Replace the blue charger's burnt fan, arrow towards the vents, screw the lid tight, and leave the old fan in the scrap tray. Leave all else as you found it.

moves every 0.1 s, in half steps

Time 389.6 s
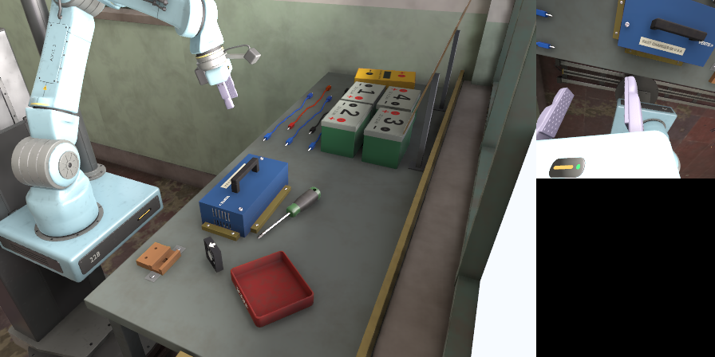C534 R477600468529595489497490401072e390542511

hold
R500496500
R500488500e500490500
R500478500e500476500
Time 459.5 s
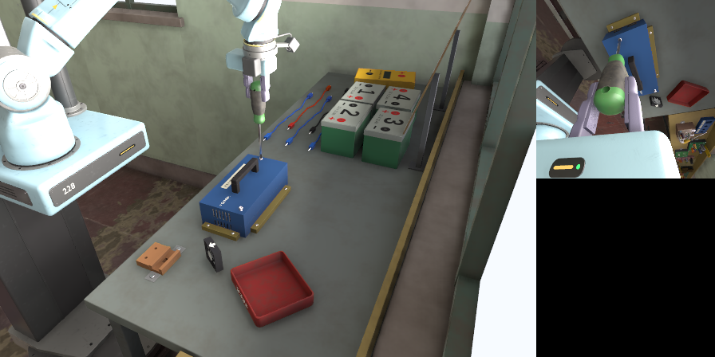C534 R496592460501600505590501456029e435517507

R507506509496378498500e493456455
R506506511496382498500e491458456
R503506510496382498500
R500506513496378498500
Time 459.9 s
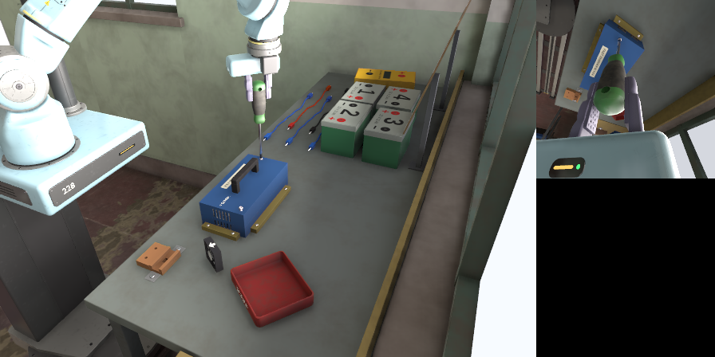C534 R497592463497600505591500542029e433507497

R497506510498378497500
R495506509498380497500e486470463
R492506509498380497500e484468459
R486506505499380496500
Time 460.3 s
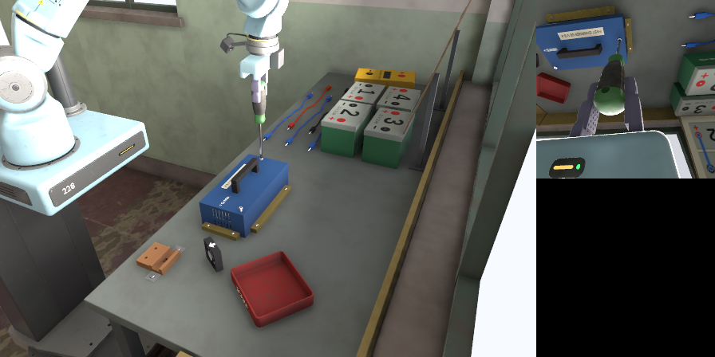C534 R495592465495600501524500597029e431501488

R488506501500380497500
R487506500500386497500
R489506499500392497500
R489506496500394497500
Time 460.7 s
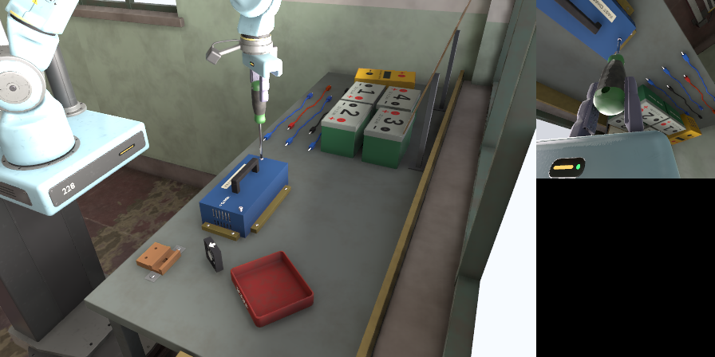C534 R492592465496600498444499583029e428496482

R489506496500398497500
R489506493500400497500
R491506492500402497500
R494506489502400499500
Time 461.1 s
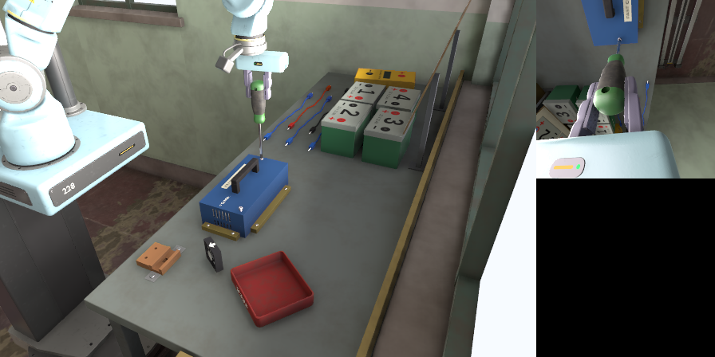C534 R490592463499600496403500522029e425494481

R495506491500402500500
R497506490500402500500
R500506490501420502500
R501506494501458502500
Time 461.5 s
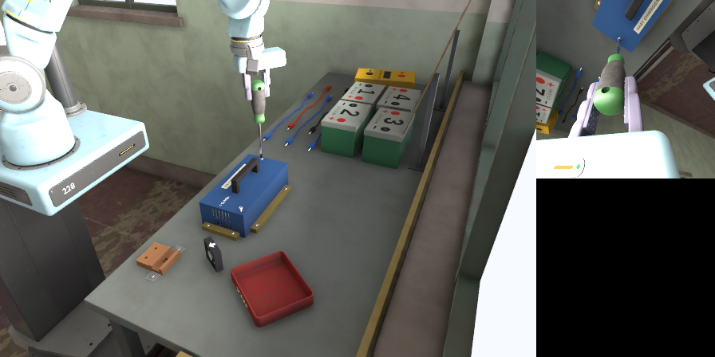C534 R489592461502600496407500464029e425493480

hold
hold
R500506500501500502500
R500502500e502504506
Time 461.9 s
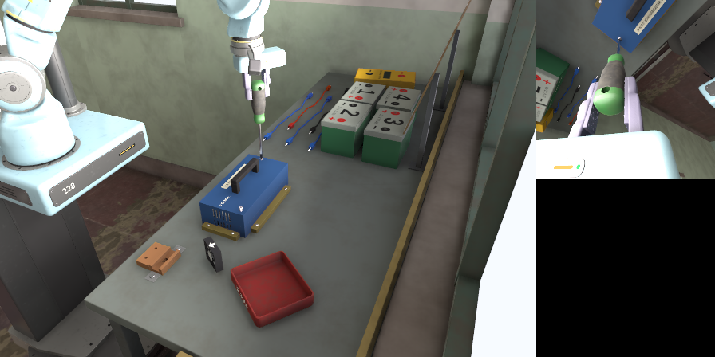C534 R490592461502600496408500460029e424493480

R500490500e497500510
R500484503501516502500e494502522
R499488508500552500500e497510538
R500498510500578500500
